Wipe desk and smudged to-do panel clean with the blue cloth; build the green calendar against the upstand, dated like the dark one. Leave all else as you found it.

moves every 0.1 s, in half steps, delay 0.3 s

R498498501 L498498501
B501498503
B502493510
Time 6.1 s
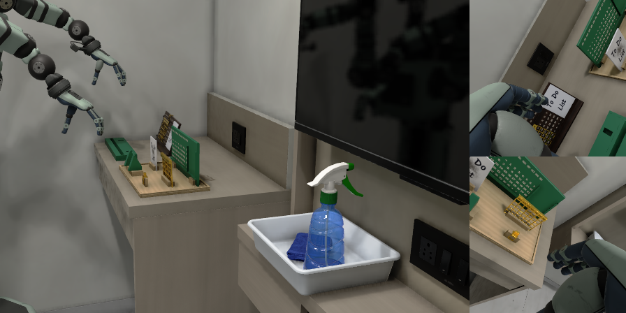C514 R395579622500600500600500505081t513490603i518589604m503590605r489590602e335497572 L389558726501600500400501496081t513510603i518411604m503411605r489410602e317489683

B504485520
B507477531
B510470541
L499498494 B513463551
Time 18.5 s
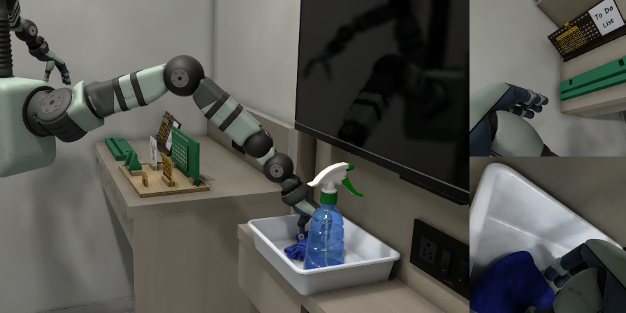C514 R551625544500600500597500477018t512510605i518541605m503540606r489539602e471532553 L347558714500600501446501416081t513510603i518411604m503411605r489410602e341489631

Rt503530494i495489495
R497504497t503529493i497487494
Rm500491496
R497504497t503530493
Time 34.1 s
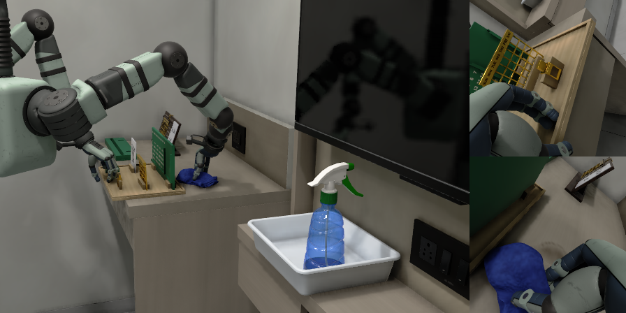C514 R473620655480598494474501597008t525518605i517541605m503536604r490538602e458527599 L402620644509600503402508521025t512479604i520442605m505442605r492466555e355509656

R491504574m501497498
R490502572
R490502568
R493502553
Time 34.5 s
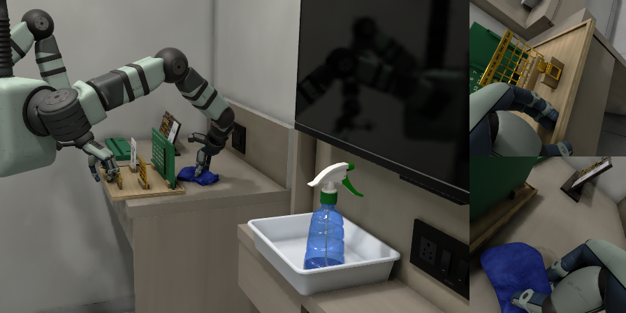C514 R473620665480598493474502596008t526518605i517541605m503535604r490538602e458531603 L402620644509600503402508521025t512479604i520442605m505442605r492466555e355509656

R498502529
R505502487
R512502449 Li501501500
R515502430
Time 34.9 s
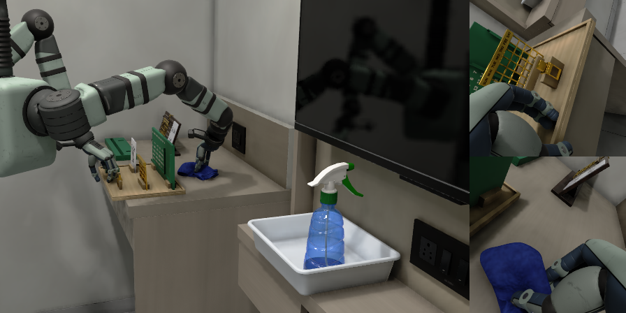C514 R472620678480598493474502596008t526518605i517541605m503535604r490538602e457540608 L402620644509600503402508521025t512479604i520442605m505442605r492466555e355509656

R515504426
R515504426
R515504426
R515504426 Li500501500
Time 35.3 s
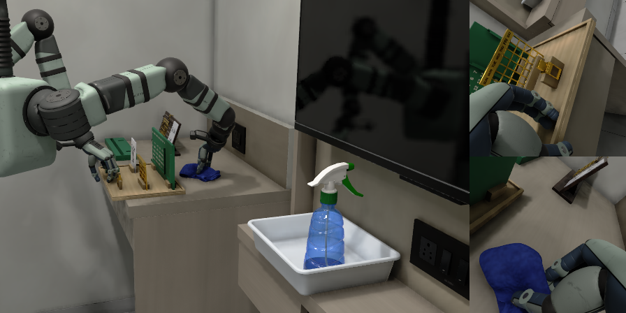C514 R475620671480598493474501597008t526518605i517541605m503536604r490538602e458536605 L402620644509600503402508521025t512479604i520442605m505442605r492466555e355509656

R514504426
R514504433
R512504442 Li500502501
R506504464
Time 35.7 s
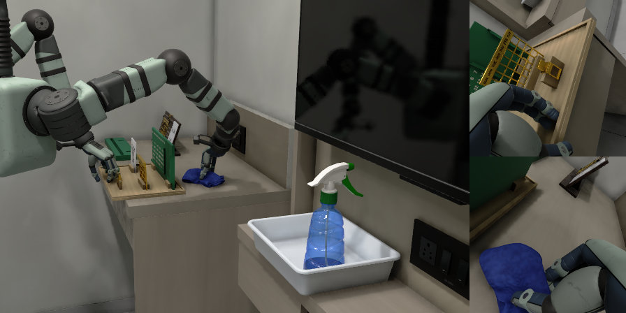C514 R478620657481598494474501597008t526518605i517541605m503536604r490538602e460531598 L402620644509600503402508521025t512479604i520442605m505442605r492466555e355509656

Li500502501
hold
hold
R497476497 Li500501500
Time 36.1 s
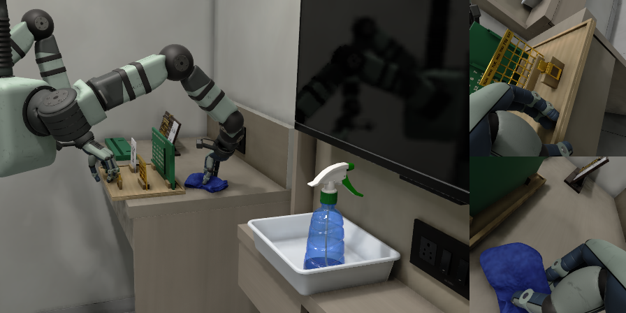C514 R481620646481598493474501597008t526518605i517541605m503536604r490538602e462528593 L402620644509600503402508521025t512479604i520442606m505442605r492466555e355509656

R495446493
R491412484501500497500
R484394474502500495500 Li500500499
R482382469 Li500499499
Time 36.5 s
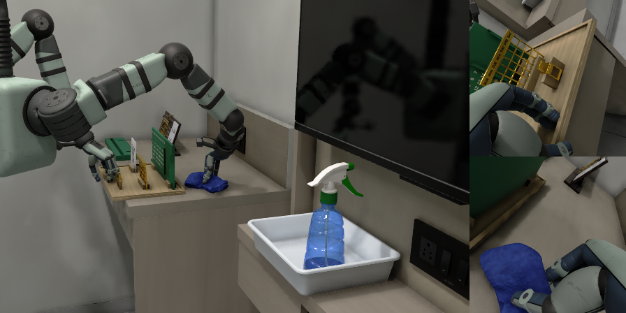C514 R481618645481598493474502597008t525518605i517541605m503536604r490538602e462527593 L403620644509600503402508521024t512479604i520443606m505442605r492466555e355509656

R481382462502498495500
R479388452501498493500
R472402442503498492500
R463444420504500489500 Li500501501
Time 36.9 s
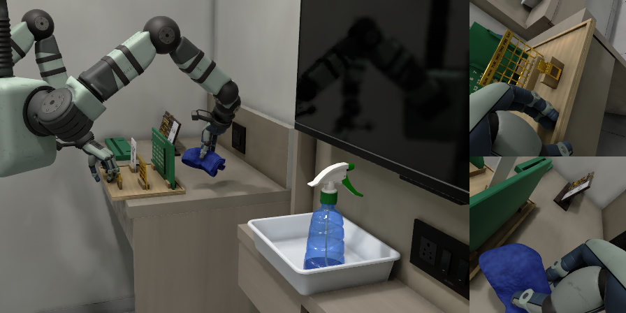C514 R479596640483598494474501597008t525518605i517541605m503536604r490538602e455511586 L402620644509600503402508521025t512479604i520442605m505442605r492466555e355509656

R457490401504500485500
R458540405504500485500
R464570422503498488500
R475572443501498493500
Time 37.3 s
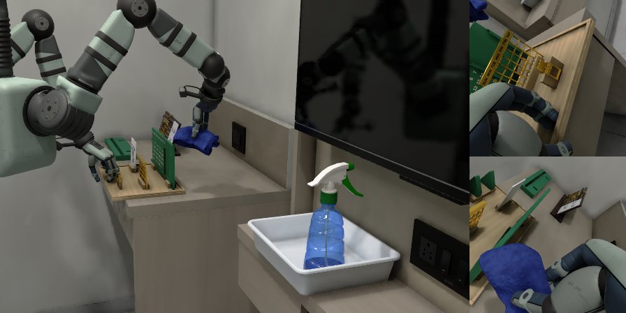C514 R474580625491600497475500597008t526518605i517542605m503536604r490538602e442496576 L402620644509600503402508521025t512479604i520442605m505442605r492466555e355509656

R483556462502500495500
R489530479
R492510492499500498500
hold
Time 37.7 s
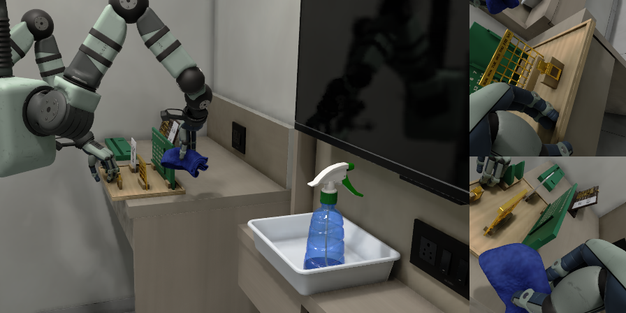C514 R468593611499600500474500597008t526518605i518542605m503536605r490538602e438493574 L402620644509600503402508521025t512479604i520442605m505442605r492466555e355509656

hold
R498498501500498500500
hold
Li501500500
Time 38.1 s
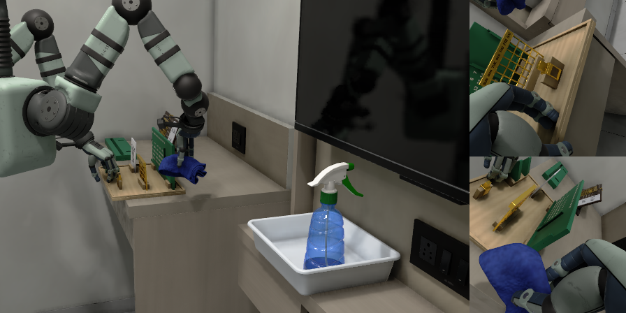C514 R467595609500600500475500597008t526519605i518542605m503537605r490538602e439494574 L402620644509600503402508521025t512479604i520442605m505442605r492466555e355509657

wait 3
L495506498
L505506502
L516506506
L525504511i500499501
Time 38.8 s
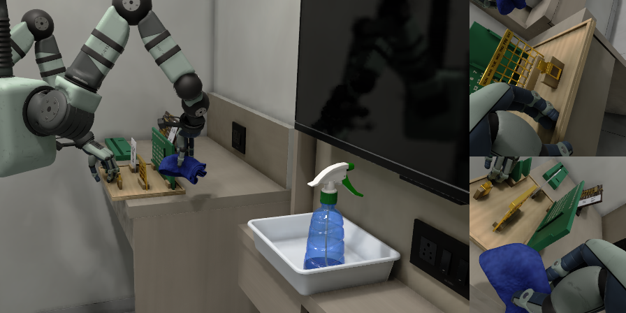C514 R467595609500600500474500597008t526519605i518542605m503536605r490538602e439494574 L402620644509600503402508521025t512479604i520442605m505442605r492466555e355509657

L530504513
L532504514i500495502
L533504516i500493502
L533504516t498496500i500492502
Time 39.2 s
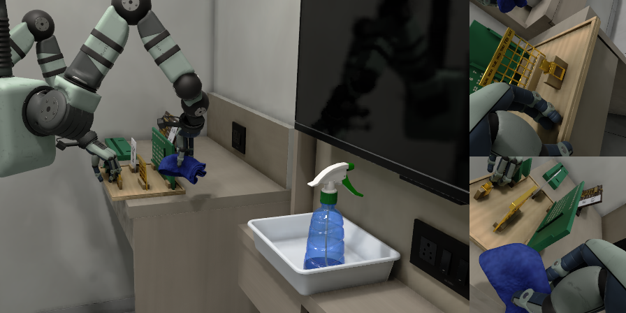C514 R467595609500600500474500597008t526519605i518542605m503536605r490538602e439494574 L405620645508600503403508521023t512479604i520446604m505442605r492466555e356509656

L532504514t498495500i500491502
L532504514t498494500i500490502
L532504514t498493499i500490502
L534504513t498493499i500490502
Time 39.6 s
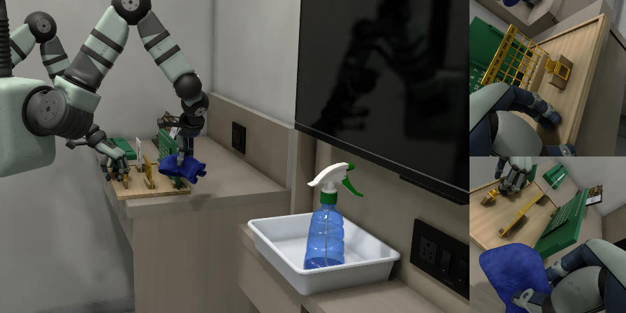C514 R467595609500600500474500597008t526519605i518542605m503536605r490538602e439494575 L411620648508600503403507521026t514483605i520447605m505442605r492466555e358510655

L534504513t498493499i500490501
L532504514t497493499i501491501
L530504513i501491501
L519504509
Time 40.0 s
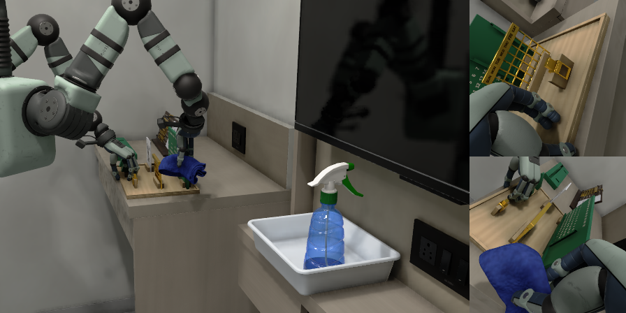C514 R467595609500600500474500597008t526519605i518542605m503536605r490538602e440494575 L418620650508600503403507521026t514481605i519444605m505442605r492466555e360512655

Lt498495498
Li501494501
Lt497496498
Li501495501
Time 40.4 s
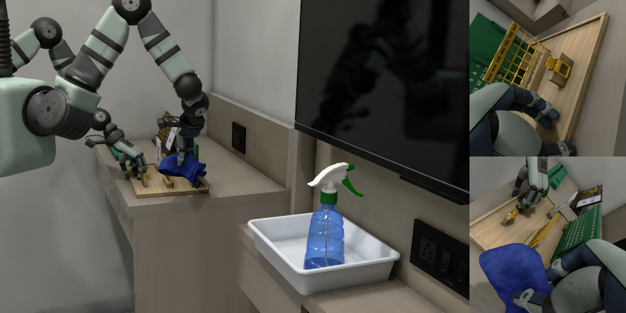C514 R467595609500600500474500597008t526519605i518542605m503536605r490538602e440494575 L424620653508600503403507521025t513478605i520441606m505442605r492466555e361514655

hold
hold
Lt497497500i500496501
L500490500t499501500i500503500m500503500e493496505
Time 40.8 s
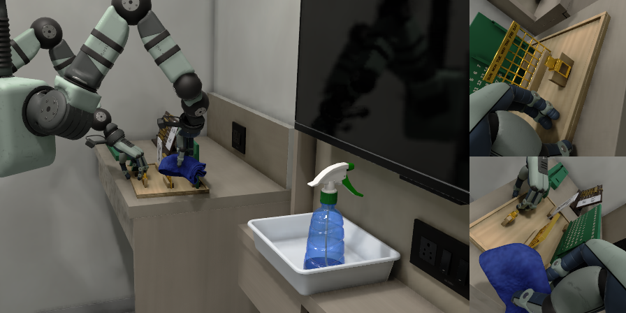C514 R467595609500600500474500597008t526519605i518542605m503536605r490538602e439494574 L424620653508600503403508521025t513478604i520441606m505442605r492466555e361514655

L500468500t501487497i499508498m500507498r500500499e476482510
L501440502t503474490i498516495m499513495r500500497e465464500
L500422504500498500500t503475491i498514496e461454486
L504416514499492498500t499509503i501496502m500497502r500500499
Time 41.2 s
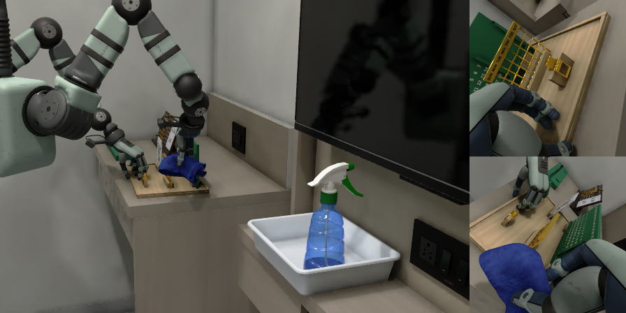C514 R467595609500600500474500597008t526519605i518542605m503536605r490538602e440494575 L424620653508600503402507521025t512479604i520440606m505442605r492466555e361514655

L504444514t498517507i501493503r500500502
L501478508500496500500t499516506i501494502
Lr500500502
hold
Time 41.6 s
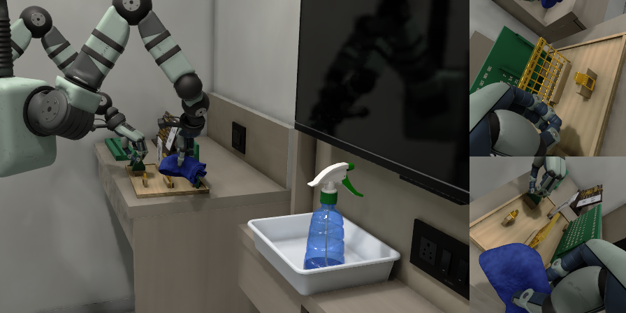C514 R467595609500600500474500597008t526519605i518542605m503536605r490538602e439494574 L425606654508600503402508519000t514460599i519451603m504453602r492466553e353505654

hold
L505480515499492498500
L515462535498482496500
L528450558498470495500
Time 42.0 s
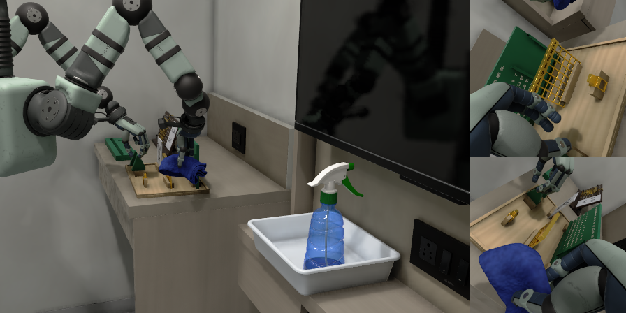C514 R467595609500600500474500597008t526519605i518542605m503536605r490538602e439494574 L425603655508600503402507517017t513475605i520445605m505445605r492466555e352504653

L533448571497464493500
L539452583497458493500
L540462585497458493500
L534476572497462493500
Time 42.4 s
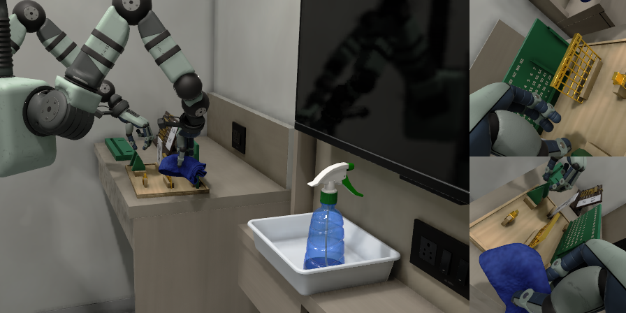C514 R467595609500600500474500597008t526519605i518542605m503536605r490538602e439494574 L428597662510599503401510505018t513476605i520445605m505445605r492466555e350502653

L525488552499472494500
L511496526501486497500
L501498508
hold
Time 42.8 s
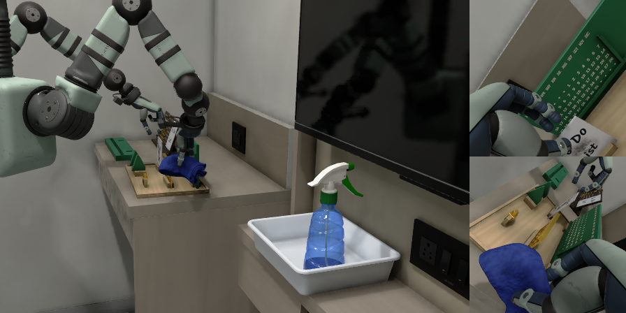C514 R467595609500600500474500597008t526519605i518542605m503536605r490538602e439494574 L437589679514599504404515476018t513476605i520445605m505445605r492466555e351504654

hold
hold
hold
hold
L498500496
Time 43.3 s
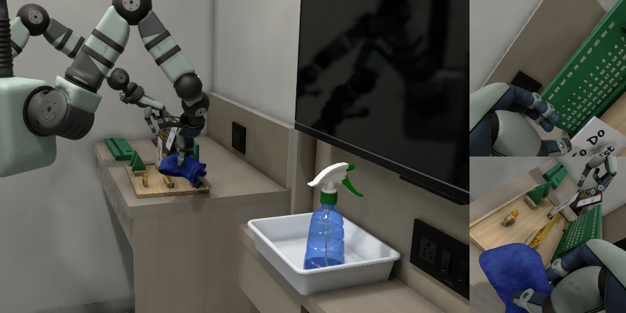C514 R467595609500600500474500597008t526519605i518542605m503536605r490538602e439494574 L439588682515599505406516471018t513476605i520445605m505445605r492466555e352505654

hold
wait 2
L500512500499500503500
L502528499498500505500
L502536499
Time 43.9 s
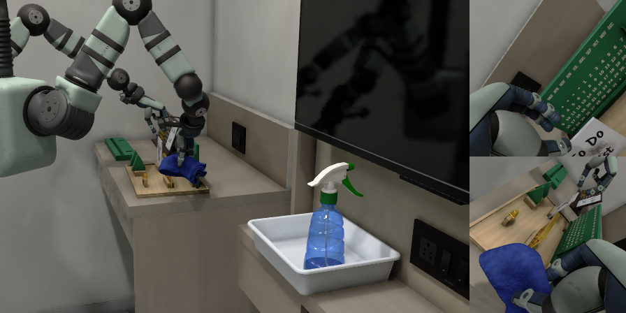C514 R467595609500600500474500597008t526519605i518542605m503536605r490538602e439494574 L439589682515599505406516471018t513476605i520445605m505445605r492466555e353505654

L500534500499500503500
L498530501
L497526499
L497516499
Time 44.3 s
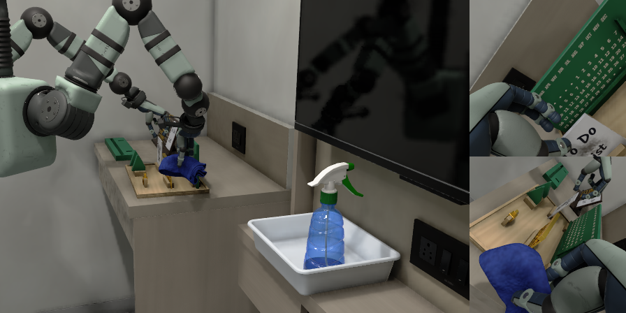C514 R467595609500600500474500597008t526519605i518542605m503536605r490538602e439494574 L440593682512599504405513471018t513476605i520445605m505445605r492466555e355508654

hold
hold
hold
hold
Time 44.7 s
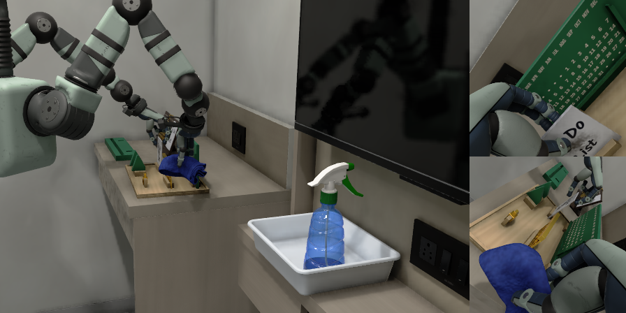C514 R467595609500600500474500597008t526519605i518542605m503536605r490538602e439494574 L440599682512599504405512471018t513476605i520445605m505445605r492466555e357510656

hold
L496496502
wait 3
Lt500496500i500504500m500504500
Lt500494500i500506500m500505500
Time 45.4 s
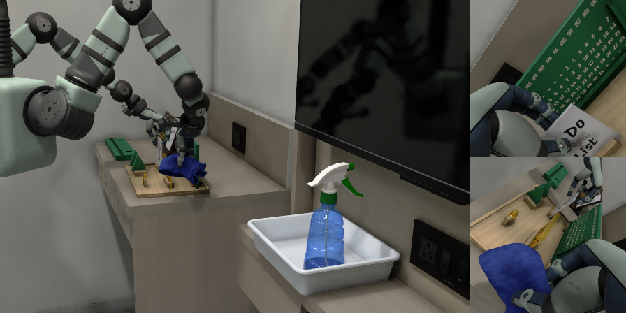C514 R467595609500600500474500597008t526519605i518542605m503536605r490538602e439494574 L439599682512599504405512471018t513476605i520445605m505445605r492466555e357510656

Lm500505500
Lt500495500i500506500m500505500
Lt500495500i500506500m500505500
Lt500495500i500506500m500505500
Lt500495500i500505500m500506500
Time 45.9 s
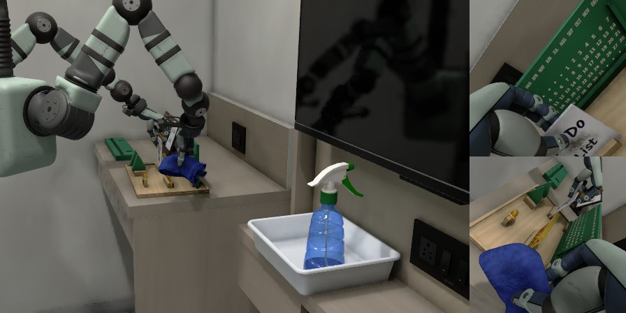C514 R467595609500600500474500597008t526519605i518542605m503536605r490538602e439494574 L439599682512599504405512471008t513471605i520451606m505450605r492466555e357510656

Lt500497499i500503499m500501499
Lt500492497i499504498m500502498r500500498
L497500499t501490495i499504497m500502497
L497488499t501488495i499503498m500504498r500500497
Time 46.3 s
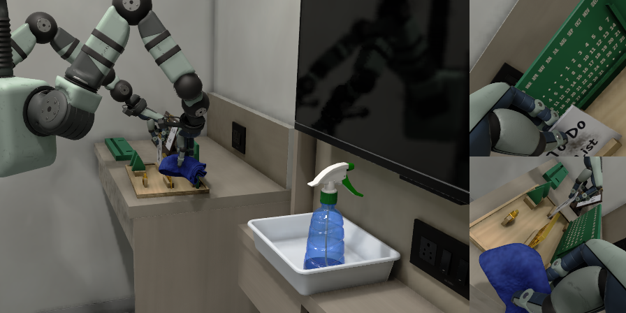C514 R467595609500600500474500597008t526519605i518542605m503536605r490538602e439494574 L439599682512599504405512471000t513468605i520455606m505455606r492466555e357510656

L497468499t501488496i499505498m500504499
L494448496496492502500t501489497i498507498r500500498
L485436491490480502500
L477432486483466505500m499505498r500500498
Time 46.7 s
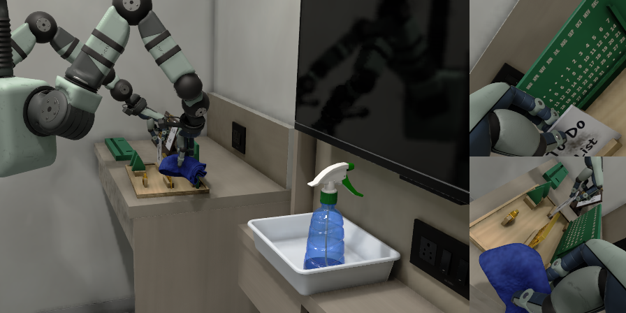C514 R467595609500600500474500597008t526519605i518542605m503536605r490538602e439494574 L439597682511599504405512471000t513467604i520455606m505455605r492466553e357510656

L469434483477454508500
L467442480475448509500
L464454478473446508500i499506498r500499498
L464468478473444508500
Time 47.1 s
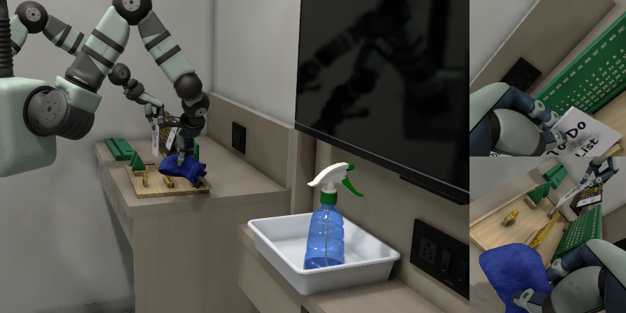C514 R467595609500600500474500597008t526519605i518542605m503536605r490538602e439494574 L436585680509600497411506454000t513467605i520456606m505455605r492466551e352503651

L465482480473446508500
L465496480473446508500r500499498
L463506479473446508500
L462516477474446509500
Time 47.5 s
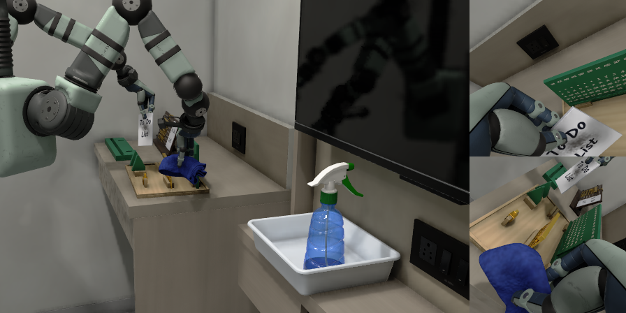C514 R467595609500600500474500597008t526519605i518542605m503536605r490538602e439494574 L430576675508598480436490424000t513467605i521456606m505455605r492465549e347497645

L463526479474446509500
L463540479473446508500
L463550479473446508500
L468550481475454509500
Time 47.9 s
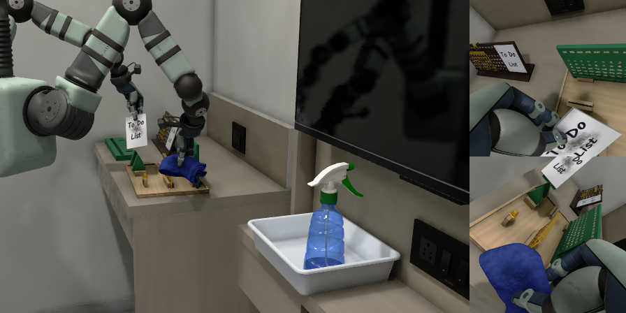C514 R467595609500600500474500597008t526519605i518542605m503536605r490538602e439494574 L423578670513593465470470409000t513467605i521457606m505455605r492465547e346496645

L473544483481462506500
L482528488488476503500
L489512496
L495500498498498501500
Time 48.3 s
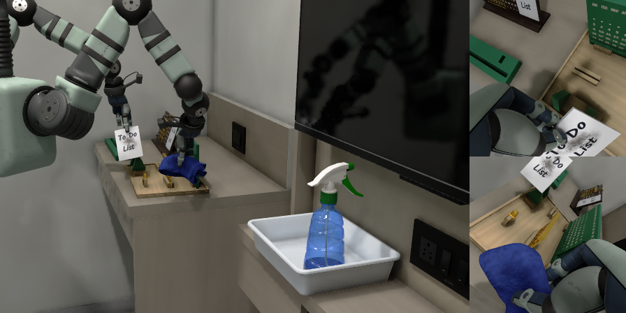C514 R467595609500600500474500597008t526519605i518542605m503536605r490538602e439494574 L416588666523586455505453412000t513467605i521457606m505455605r492465547e346498650

L497498499
hold
hold
Lt503488496r500499500
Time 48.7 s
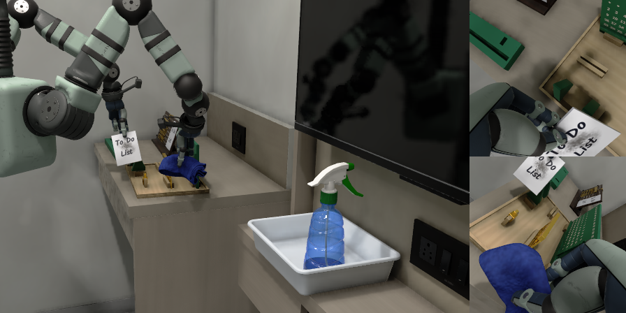C514 R467595609500600500474500597008t526519605i518542605m503536605r490538602e439494574 L415591665525585453512449415000t513467605i521457606m505455605r492465547e346500652

L497496499
L497474499
L497448499
L497438499
L497444499
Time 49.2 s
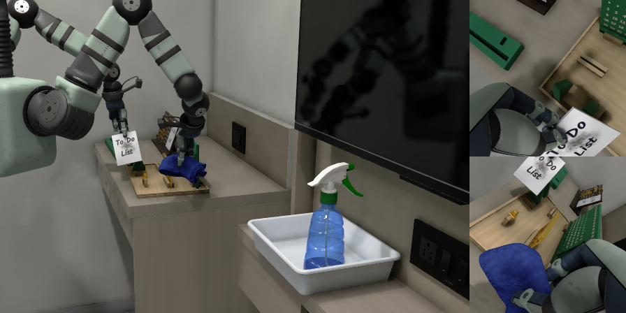C514 R467595609500600500474500597008t526519605i518542605m503536605r490538602e439494574 L415591665525585453512449415000t513467605i521456606m505455605r492464547e346500652

L497466499
L498486501
Li498507497
hold
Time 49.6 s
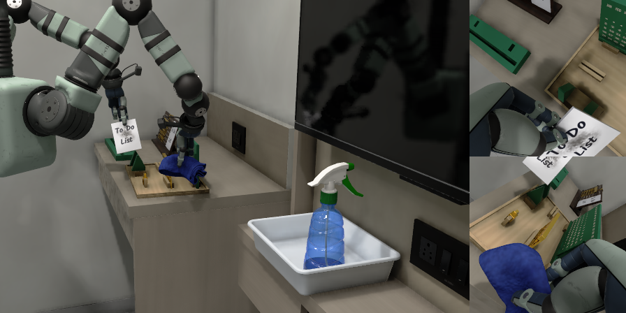C514 R467595609500600500474500597008t526519605i518542605m503536605r490538602e439494574 L415580665525585453512449415000t513467605i521456606m505455605r492464547e343496649

hold
hold
L497500497
hold
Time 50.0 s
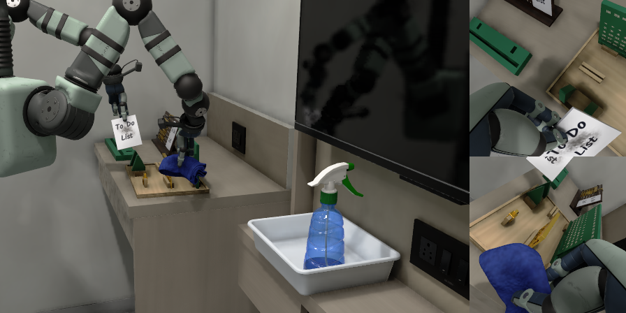C514 R467595609500600500474500597008t526519605i518542605m503536605r490538602e439494574 L415578665525585453512449415000t513467605i521457606m505455605r492464547e342495648

hold
hold
B500500497
B500499486
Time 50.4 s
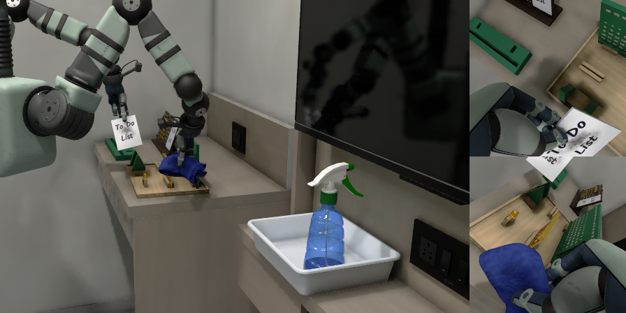C514 R467595609500600500474500597008t526519605i518542605m503536605r490538602e439494574 L415578665525585453512449415000t513467605i521457606m505455605r492464547e342495648

B500498471
B500497456
B500497444
B500496434
B500496427
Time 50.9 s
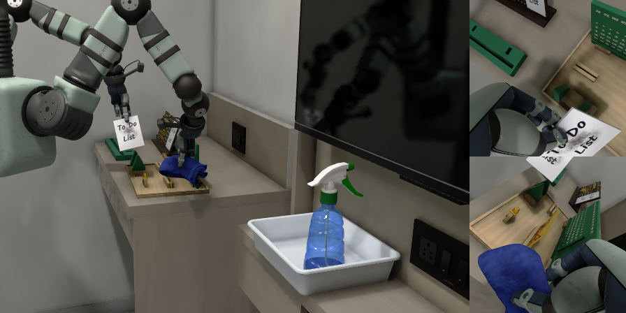C514 R469595604500600499478500597008t525519605i518542605m503537605r490538602e440494571 L418578662523585452509449414000t513467605i521457606m505455605r492464547e345495648

B500496424
Ri498484493 B500496425
B500496430
B500496437
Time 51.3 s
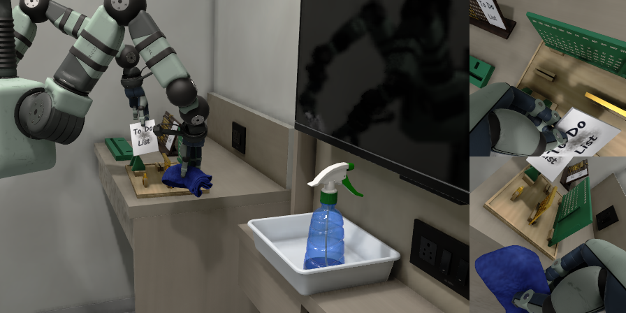C514 R473595581500600500496500600009t524518605i518543606m503537605r490538602e439494553 L435578647514585449493449414000t513467605i521457606m505455605r492464547e360495647

Rt493526492 B500497448
Rt493527492 B500497461
B500498475
B500499489
